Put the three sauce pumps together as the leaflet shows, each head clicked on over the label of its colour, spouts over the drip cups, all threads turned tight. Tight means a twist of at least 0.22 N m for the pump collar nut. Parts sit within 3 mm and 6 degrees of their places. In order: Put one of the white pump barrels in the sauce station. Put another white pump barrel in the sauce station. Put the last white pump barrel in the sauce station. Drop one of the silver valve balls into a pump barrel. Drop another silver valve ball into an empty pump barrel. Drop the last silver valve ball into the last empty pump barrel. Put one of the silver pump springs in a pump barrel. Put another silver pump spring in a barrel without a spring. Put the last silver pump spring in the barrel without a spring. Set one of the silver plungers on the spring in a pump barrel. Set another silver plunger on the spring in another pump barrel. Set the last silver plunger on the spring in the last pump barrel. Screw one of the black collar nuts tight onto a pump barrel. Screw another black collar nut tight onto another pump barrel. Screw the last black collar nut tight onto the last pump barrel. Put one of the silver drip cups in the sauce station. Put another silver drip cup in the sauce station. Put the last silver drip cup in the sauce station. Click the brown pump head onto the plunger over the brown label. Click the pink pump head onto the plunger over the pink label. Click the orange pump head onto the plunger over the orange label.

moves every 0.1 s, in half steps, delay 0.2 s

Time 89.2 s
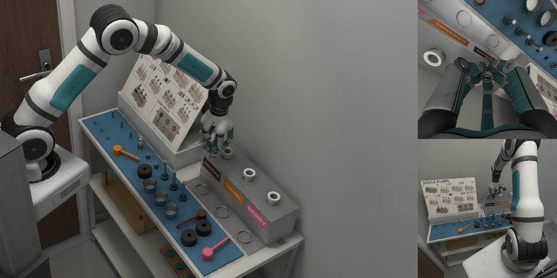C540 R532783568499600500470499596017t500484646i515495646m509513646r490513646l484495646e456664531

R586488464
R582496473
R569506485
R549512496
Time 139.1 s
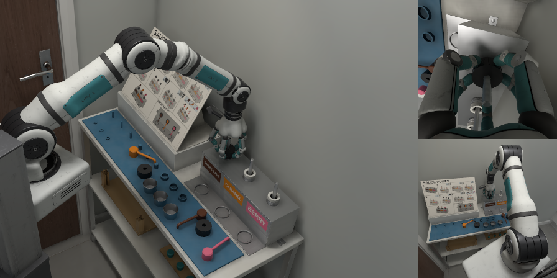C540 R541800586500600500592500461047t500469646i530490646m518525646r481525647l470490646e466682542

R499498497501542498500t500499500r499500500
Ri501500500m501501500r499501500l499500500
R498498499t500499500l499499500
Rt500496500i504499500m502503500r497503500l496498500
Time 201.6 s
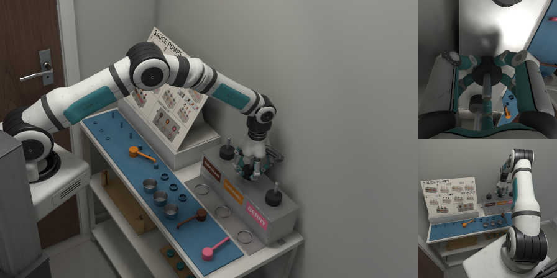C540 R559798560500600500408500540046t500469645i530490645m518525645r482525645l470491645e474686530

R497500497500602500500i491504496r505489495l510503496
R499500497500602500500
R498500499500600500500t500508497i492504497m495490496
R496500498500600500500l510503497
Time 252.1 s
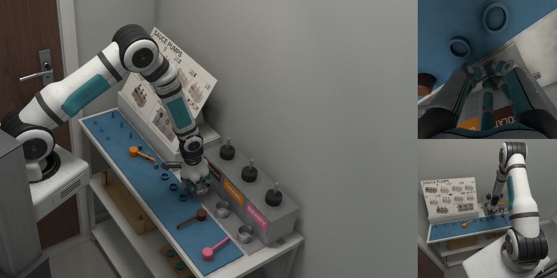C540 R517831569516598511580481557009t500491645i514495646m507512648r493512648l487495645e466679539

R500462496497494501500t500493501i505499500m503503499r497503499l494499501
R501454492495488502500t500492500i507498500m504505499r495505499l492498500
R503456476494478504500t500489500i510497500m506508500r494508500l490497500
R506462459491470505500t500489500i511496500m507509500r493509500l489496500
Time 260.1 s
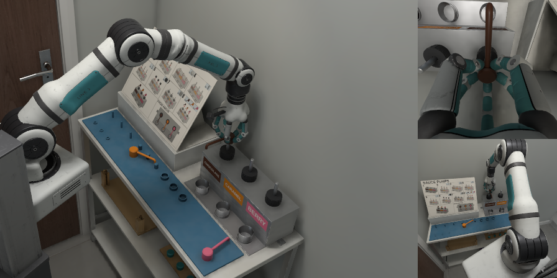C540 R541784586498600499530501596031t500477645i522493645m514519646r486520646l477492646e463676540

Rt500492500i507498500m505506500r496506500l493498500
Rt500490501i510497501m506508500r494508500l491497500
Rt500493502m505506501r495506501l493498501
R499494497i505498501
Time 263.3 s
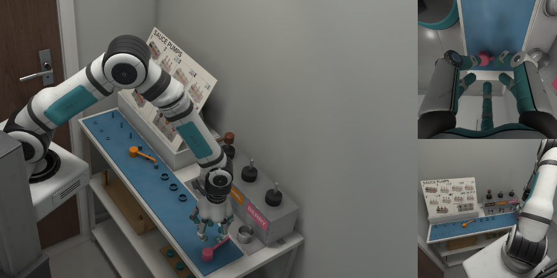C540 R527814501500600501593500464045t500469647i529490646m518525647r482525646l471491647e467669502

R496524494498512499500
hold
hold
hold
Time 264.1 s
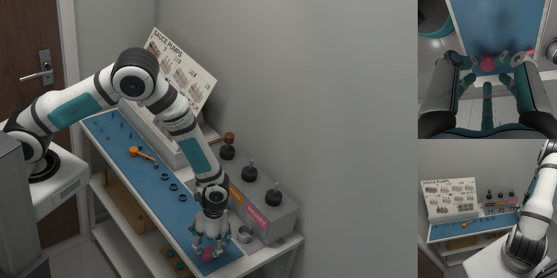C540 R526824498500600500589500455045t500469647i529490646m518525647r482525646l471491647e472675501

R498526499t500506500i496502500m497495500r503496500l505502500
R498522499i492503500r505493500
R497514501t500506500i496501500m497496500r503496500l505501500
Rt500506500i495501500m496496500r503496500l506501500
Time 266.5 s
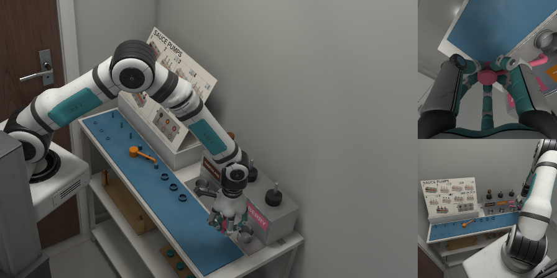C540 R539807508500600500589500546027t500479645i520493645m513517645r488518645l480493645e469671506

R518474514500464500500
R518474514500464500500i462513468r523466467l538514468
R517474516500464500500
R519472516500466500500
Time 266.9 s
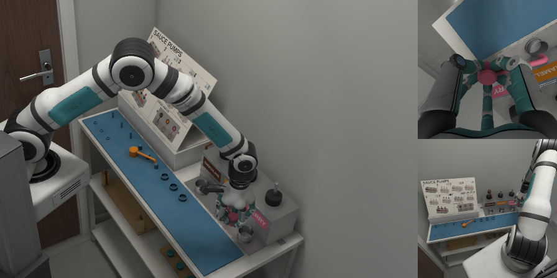C540 R544801511500600500572500569027t500479645i520493645m513517645r488518645l480493645e468671507

R520474515500466500500
R520474515500464500500
R520474515501464498500
R519474516503464499500
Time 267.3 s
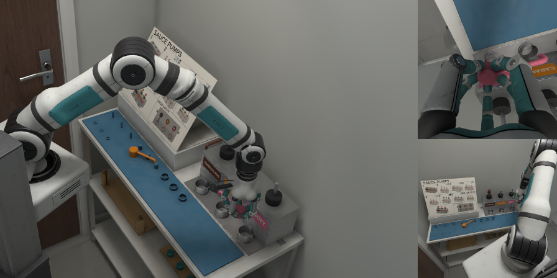C540 R550795515500600500548500588027t500479645i520494645m513517645r488518645l480493645e468671509

R519474516500464500500
R519476516500466500500
R519476516500466500500
R520476515500464500500m476468469r522465467
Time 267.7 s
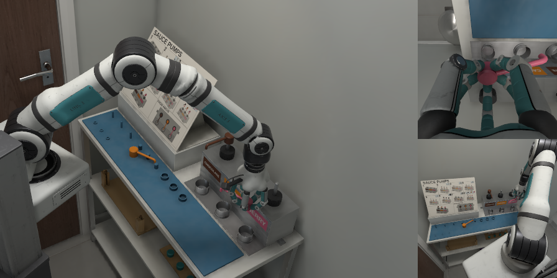C540 R555790519500600500522500597027t500479645i520494645m513517645r488518645l480493645e469672510

R520476515500464500500
R520474515501464498500
R521474517501464498500
R519476516500464500500
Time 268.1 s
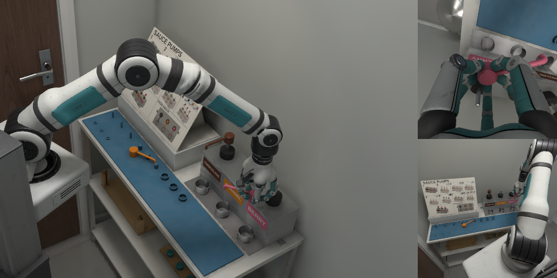C540 R560785522500600500494500600027t500479645i520494645m512517645r487517645l479493645e470674512

R521478517500466500500
R521478517500466500500
R521478517500464500500r523465466l538515467
R522478515500464500500
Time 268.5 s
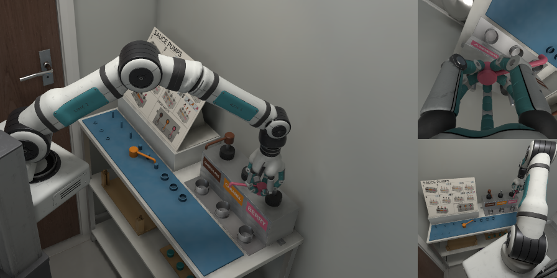C540 R565781526500600500468500595027t500479645i520494645m512517645r487517645l479493645e472676514

R521478517501464498500
R521480517501464498500
R523482518500464500500
R525484519500466500500
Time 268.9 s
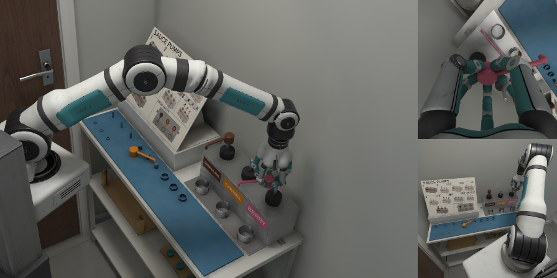C540 R571777530500600500443500582027t500479645i520494645m512517645r487517645l479493645e475680515

R523490518500466500500
R519500516500466500500
R516506513501468498500
R508504507501480498500
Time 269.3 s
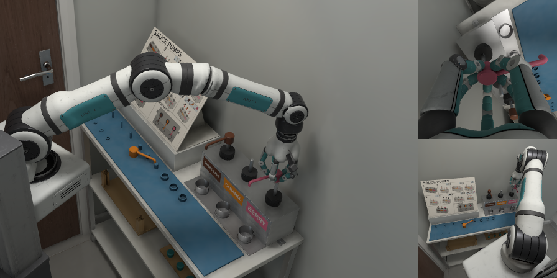C540 R575776534500600500425500566027t500479645i520494645m512517645r487517645l479493645e478687517

hold
hold
hold
hold
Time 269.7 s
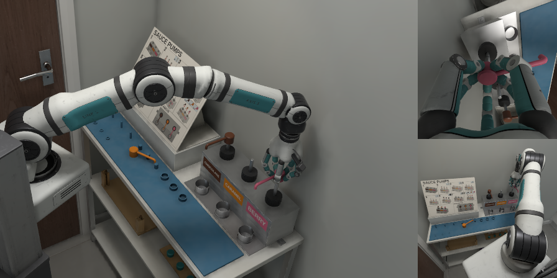C540 R577776535500600500420500559027t500479645i520494645m512517645r487517645l479493645e479689518

R498510499
R498520499500502500500
R496522498
R496518498
R496516498
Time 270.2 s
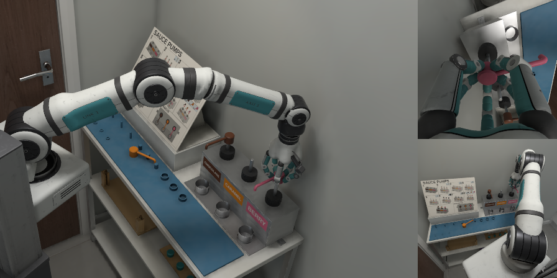C540 R577780535500600500420500560027t500479645i520494645m512517645r487517645l479493645e480690518

R498516499
R497516501
R496520500
R496520498
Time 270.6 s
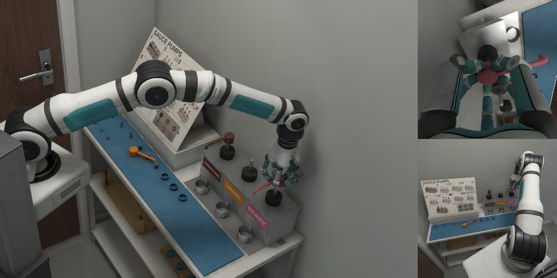C540 R577783535500600500420500560027t500479645i520494645m512517645r487518645l479493645e481692518

R496524498
R496524498
Ri462512468m476467468r524467467l539512467
hold
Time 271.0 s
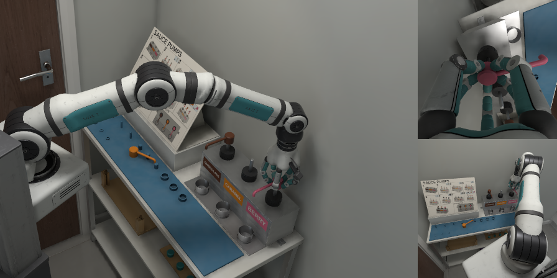C540 R577785535501600500420500560027t500479645i520494644m512517645r487518645l479493645e481692518

hold
R496504498498500504500
R496492498496500505500
R498490499
R498492499t500523485i469510477m481473477r519473477l531511477
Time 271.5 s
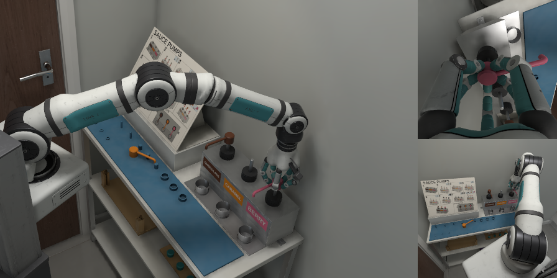C540 R577785535499600499420499560027t500479645i520494645m512517645r488518645l480493645e481693518

R496498498t500508496i488504494m493490494r507490494l512504494
R496504500t500499500i500500501m500500501r500500501l500500501
Ri501500500m500501500r500501500l499500500
hold
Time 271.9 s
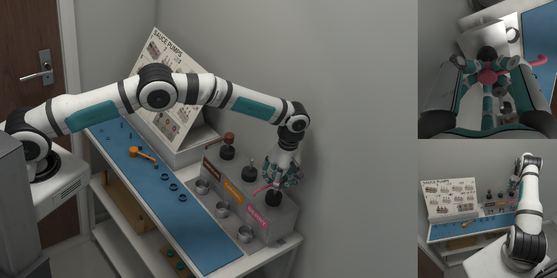C540 R577785535499600499420500560028t500478645i520493645m513518645r487518645l479493645e481694518

Rt500500499i500500499m500500499r500500499l500500499
Rt500498499i502499499m501502499r499501499l498499499
R496500498t500492500i507498500m504506500r495506500l493498500
Rt500489501i510497501m506508501r494508501l491497501
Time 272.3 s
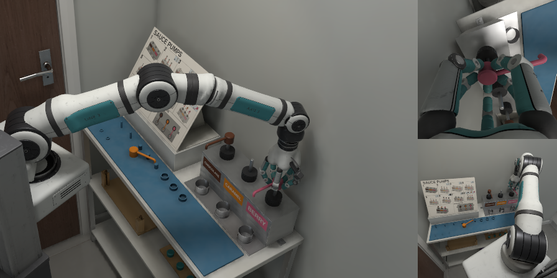C540 R577785535499600499420500560032t500476645i522493645m514519646r486520645l477492646e481694518

Rt500492501i508497501m505506501r495506501
R498494499t500497501i504498501l496499501
R498474499
R495454502
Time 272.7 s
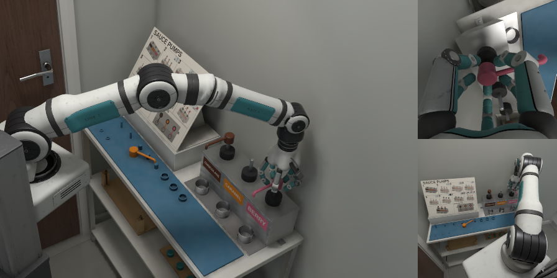C540 R577785535498600499420500560050t500467646i531490646m519526646r481527646l469490646e481694518

R481450510500498500500
R464456520500494500500i499501500l501501500
R445464534500490500500
R429474542502488501500t500507497i490504496m494491496r506491496l511504496
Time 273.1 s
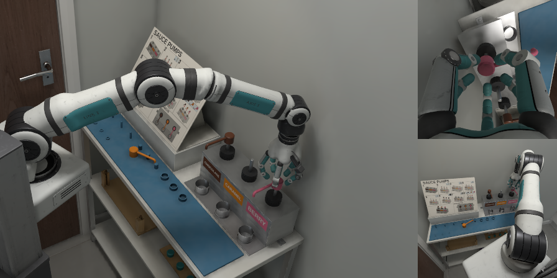C540 R575777536499600499419500559050t500467646i531489646m520527646r481527646l469490646e477686519

R417484551502486501500t500501500i500500501m500500501r500500501l501500500
R409490554500484500500i499500500m499499500r501499500l502500500
R408494558500484500500t500509497i488504495m493490495r507490495l512504495
R408496558500486500500t500499501i501500501m500501501r500501501l498499501
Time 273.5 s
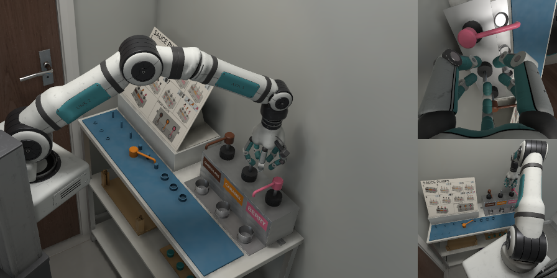C540 R559772546499600499414500551042t500470645i527491645m517523645r483523645l474492645e466671523

R408500558502486501500t500503499i496501499m497496499r503496499l504501499
R408504558502484501500t500495503i508497504m504506504r496506504l492497504
R408506556499484502500i505498502m503504502l495498502
R408508556499486502500
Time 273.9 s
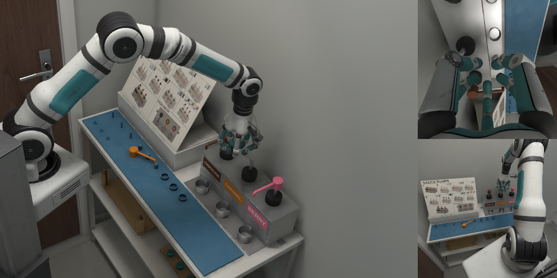C540 R536773561500600499408500539037t500472645i524492645m515521645r485521645l476492645e454661526

R408510556502486501500t500499500
R410512556502484501500l499500500
R410516556502484501500
R411520555502486501500
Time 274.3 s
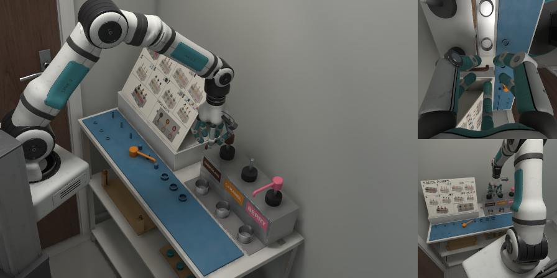C540 R519775572500600499405500530045t500470647i529491647m518525647r482524647l471490647e444655530

R411522555500486500500
R411524555500484500500
R412528553502484501500
R414532552502484501500
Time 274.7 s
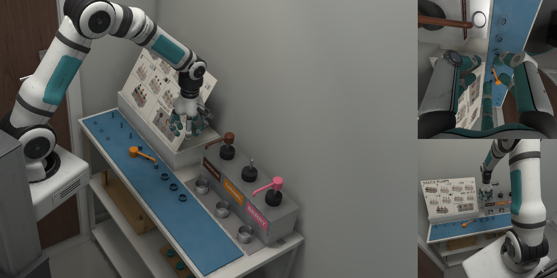C540 R499780585500600499402500518045t500470646i529491647m518525647r482524647l471491647e437653535

R417536551502486501500
R417540551501486503500
R420548549501484503500
R425554547502484501500
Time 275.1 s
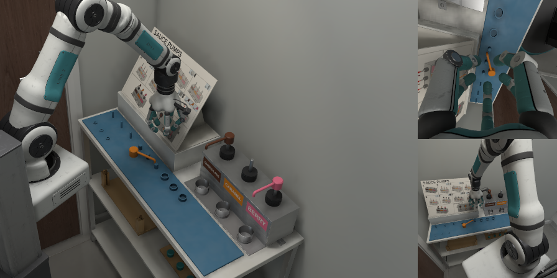C540 R480788597500600499400500507045t500470646i529491647m518525647r482524647l471491647e432655542

R431562543502486501500
R437570537502486501500
R449580529502486501500
R464584520503486499500
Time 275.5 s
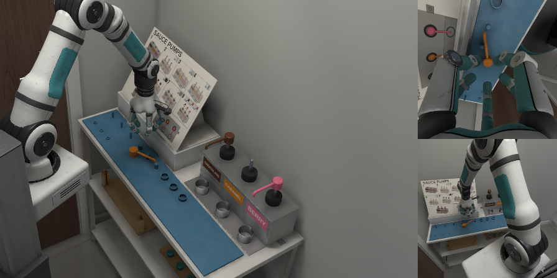C540 R462803609500600499400500494045t500470646i529491647m518525647r482524647l471491647e430661554

R478570511503488499500
R490548503502492501500
R498522499
R501506498
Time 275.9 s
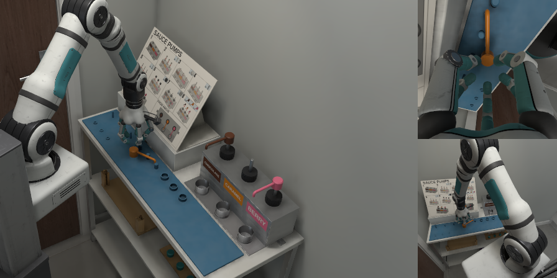C540 R456818612500600500401500485045t500470646i529491647m518525647r482524647l471491647e431670563

hold
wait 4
R502496496
hold
R502498496
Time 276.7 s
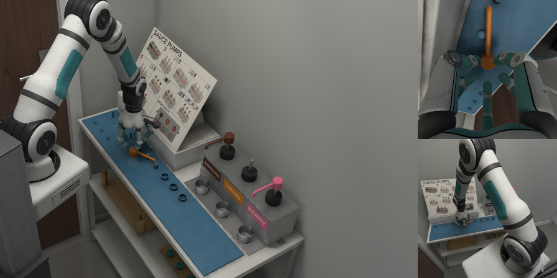C540 R456819612500600500401500485045t500470646i529491647m518525647r482524647l471491647e432670564

hold
hold
R499518497500502500500
R499538497500504500500
R501540498
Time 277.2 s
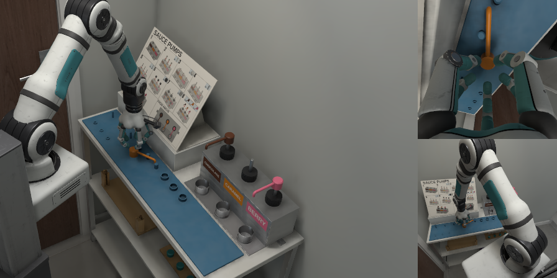C540 R457820612500600500401500485045t500470646i529491647m518525647r482524647l471491647e432671564

R501530498t500501500i498501500m499498500r501498500l502501500
R500526496t500505500i495502500m497496500r503495500l505502500
R500524496t500508500m495493500l508503500
R499514497t500505500i495502500m497496500r504495500l505501500
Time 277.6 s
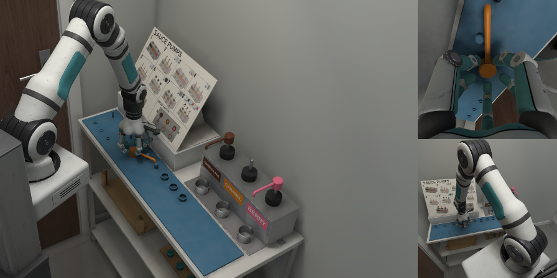C540 R457829612500600500401500486042t500471646i527491647m517523647r483523647l473491647e434677568

Rt500505500i495502500m497495500r504495500l505501500
Rt500504500i495502500m497496500l504501500
Rt500512494i484505491m489485491r510486490l517506491
R502494496t500522486i470510478m480474478r519474477l531510478
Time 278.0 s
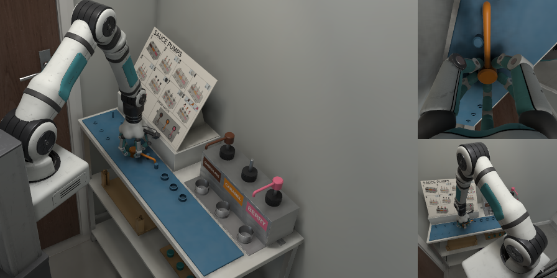C540 R456831612500600500401500486031t500477647i523493647m514519648r486519648l478493647e435678569

R504474495500506500500t500524484i467510475m479472474r521472474l533511475
R509450495500514500500t500521487i471509480m481475478r519475479l529510479
R517432490500524500500t500522486i470510478m480473476r520473477l531511477
R526424485500532500500t500524485i468510476m479472475r521472475l533511475
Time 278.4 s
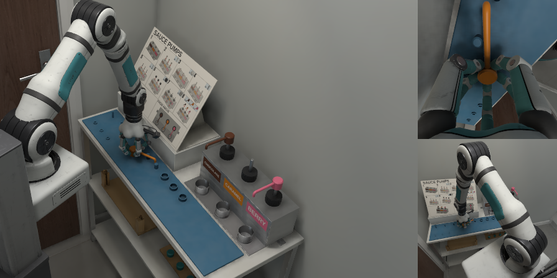C540 R457826611500600500400500491027t500479645i521493646m513517646r487517646l480493646e434674566

R537428478500536500500m478472473r522472474l533511474
R547434476500536500500t500524484i467510475
R554438472500534500500
R557442471500534500500
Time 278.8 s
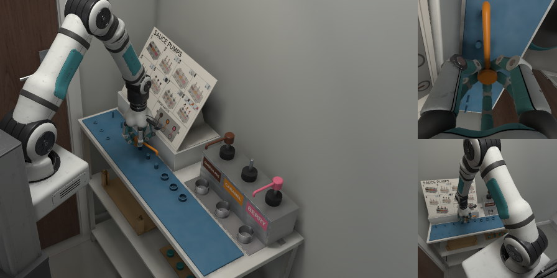C540 R463812608500600501401500514027t500479645i521493646m513517646r487517646l480493646e434665556

R558446468497536501500i467511475m477471473r522471473l534511474
R561448466497536501500t500525484i466511474m477470472l535511473
R563452467500534500500t500525483i466511473m477470471r523470471l535512472
R563454467501534498500r523470472
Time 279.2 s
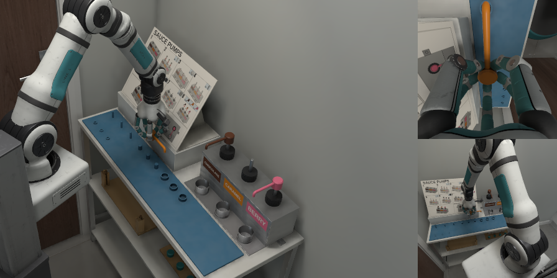C540 R476799602500600500408500540027t500479645i521494646m513517646r487517646l480493646e436659548

R564456465500536500500
R566458464500536500500m476470471
R568460465498534499500
R566462464498534499500i465511473m476470470r523470471l536512471
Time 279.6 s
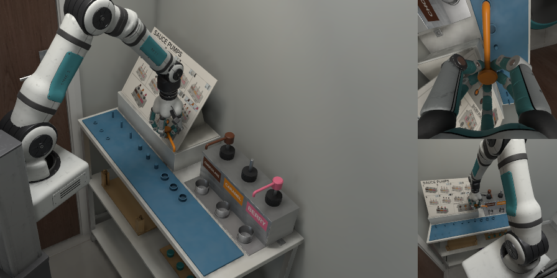C540 R490790595500600501423499564027t500479645i520494645m513517646r487517646l480494646e439657541

R569466463500536500500
R569466463500536500500
R569468463500534500500
R571470464499534497500
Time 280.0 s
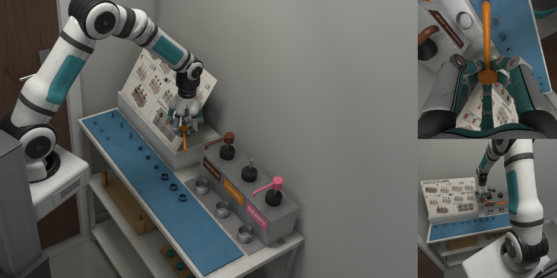C540 R506782587500600500443500582027t500479645i520494645m513517646r487517646l480494646e443657536

R571472462498536499500
R570472461500536500500
R571474462500534500500
R571476462500534500500
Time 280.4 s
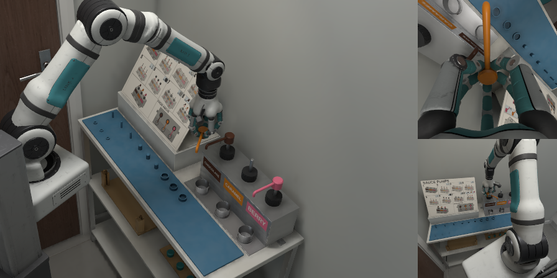C540 R524775578500600500470500595027t500479645i520494645m513517646r487517646l480494646e449659533

R571482462501534498500
R571484462501536498500
R572488460498536499500
R571494462498534499500
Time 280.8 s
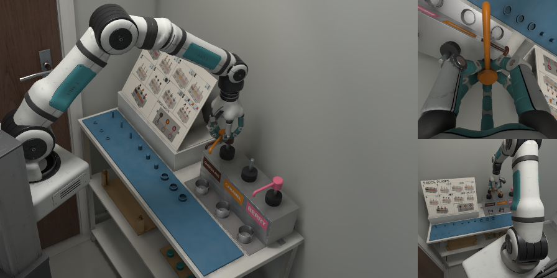C540 R540771570500600500497499600027t500479645i520494645m513517646r487517646l480494646e456664530

R568506465501534498500t500526483m475470469r524470470
R560518468501532498500
R543526474500526500500
R526528485500520500500
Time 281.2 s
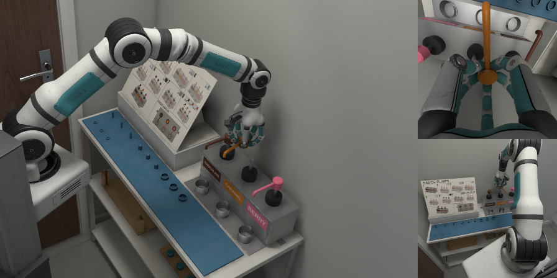C540 R554772563500600500520500598027t500479645i520494645m513517646r487517646l480494646e466673528

R511516494501512498500
R501504498
hold
hold
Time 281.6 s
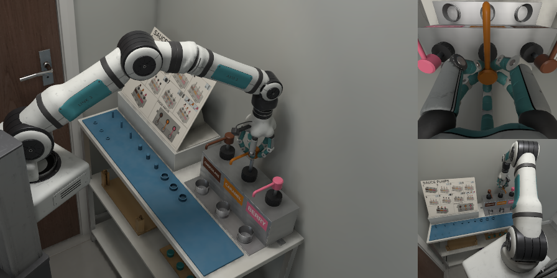C540 R559777560500600500532500595027t500479645i520494645m513517646r487517646l480494646e469677528

hold
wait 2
R496496500
hold
R496498500
